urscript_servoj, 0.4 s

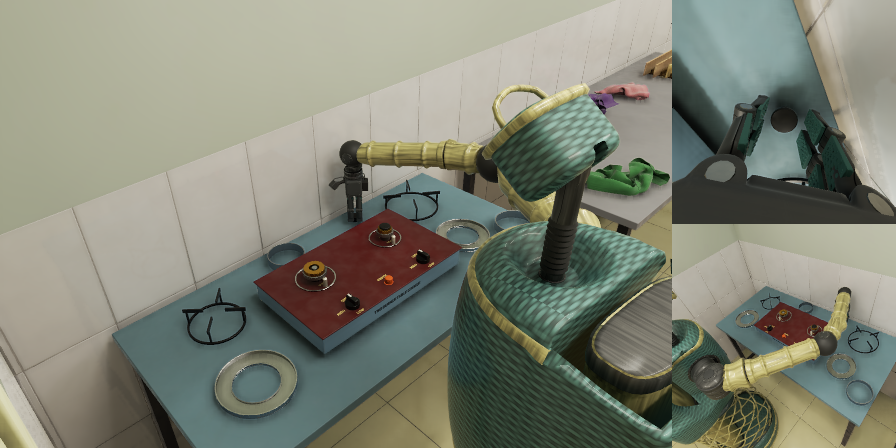R joints 89 32 80 58 -85 -81 -25, 974 -290 34, 0 0 -100, 78 -62 0, 49. Torso joints 603. Base. Camera -328 695 1080, 68 -47 -56, -60 -80 -6
servoj([1.5619, 0.5526, 1.3889, 1.0139, -1.4825, -1.4088, -0.4416])
rq_move(143)
set_torso([0.603])
set_base([0.000, 0.000, 0.0000])

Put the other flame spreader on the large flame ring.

servoj([1.5613, 0.5535, 1.3898, 1.0141, -1.4806, -1.4037, -0.4488])
rq_move(191)
set_base([0.000, 0.000, -0.0003])
